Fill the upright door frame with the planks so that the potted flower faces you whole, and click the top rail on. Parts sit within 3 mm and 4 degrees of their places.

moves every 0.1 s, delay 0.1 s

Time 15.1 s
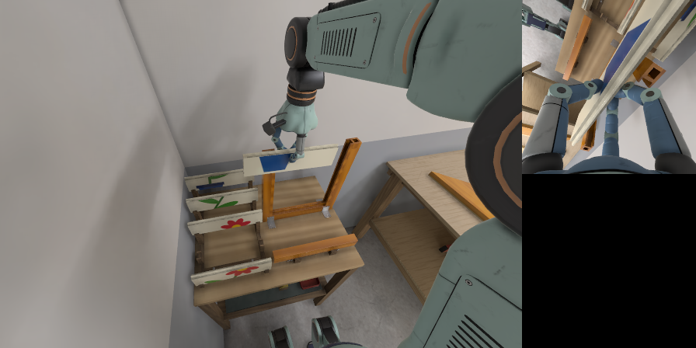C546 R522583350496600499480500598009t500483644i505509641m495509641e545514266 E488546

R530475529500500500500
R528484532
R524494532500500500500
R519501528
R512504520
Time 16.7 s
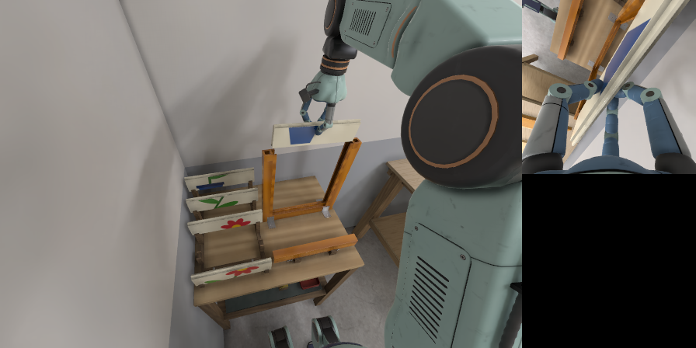C546 R540578369494600499482500598009t500483644i505509641m495509641e547521283 E488546

R502507501
R503506501
R502507500500500498500
R499508500500500497500
R498511500501500497500
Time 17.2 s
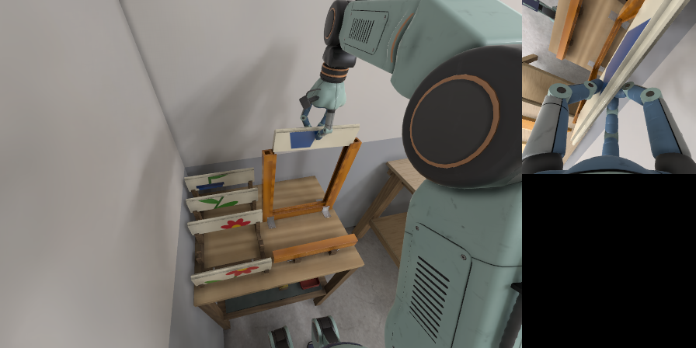C546 R541582369496600499482500598009t500483644i505509641m496509641e547521283 E488546

R498513500501500497500
R498509499
R499503499500500499500
R500500500
hold
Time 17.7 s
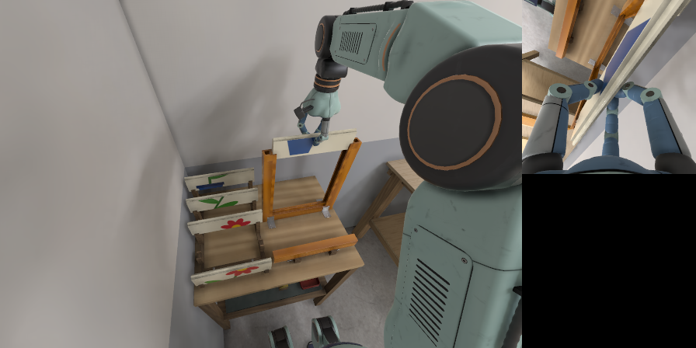C546 R540587369500600500482500598009t500483644i505509641m496509641e546521283 E488546

R500501500
R500508500
R500517500
R500527500
R500536500
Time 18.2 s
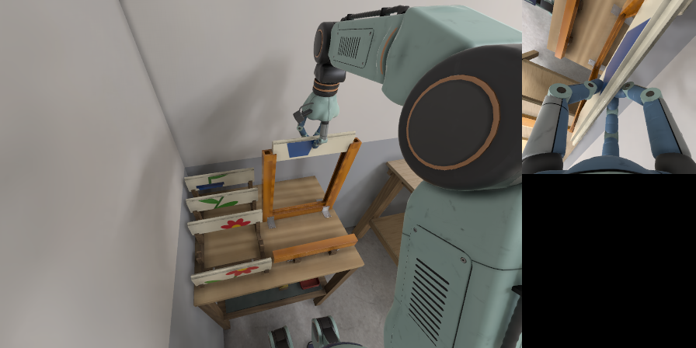C546 R540592369500600500482500598009t500483644i505509641m496509641e546521284 E488546

R500545500500500499500
R500550500
R500553500
R500553500
R499554500
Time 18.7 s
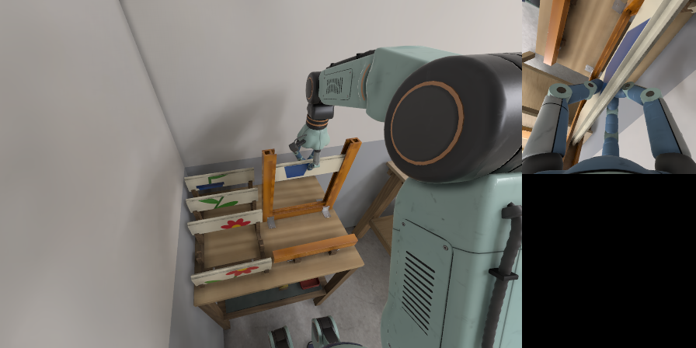C546 R540618369501600500482501598009t500483644i505509641m496509641e546525290 E488546

R499553500
R500554500
R500551500
R500547500
R500543500
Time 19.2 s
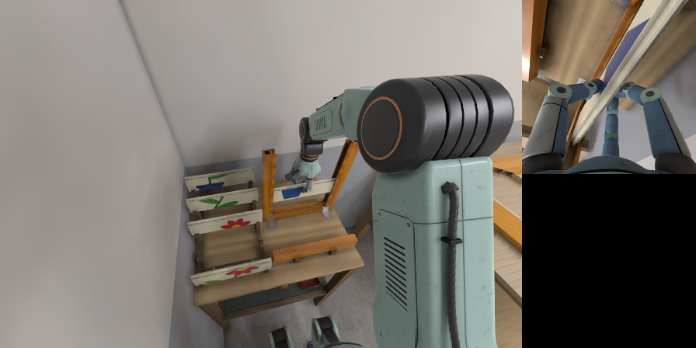C546 R540645369501600500482501598009t500483644i505509641m496509641e545532299 E488546

R500534500
R500527500
R500519500
R499512500
R499506500
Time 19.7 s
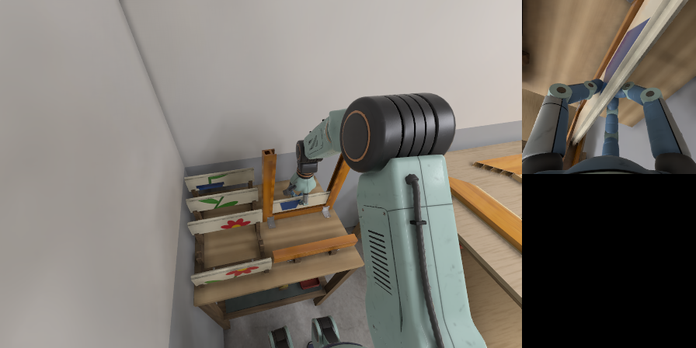C546 R540663369501600500482501598009t500483644i505509641m496509641e544541307 E488546

hold
R500502500
hold
Rt500527483i475482477m524482478
Rt500510496i491493494m509493494
R500501500t500499500i501500500m499500500
Rt500497500i502501500m498501500
R500501500t500495500i504502500m496502500
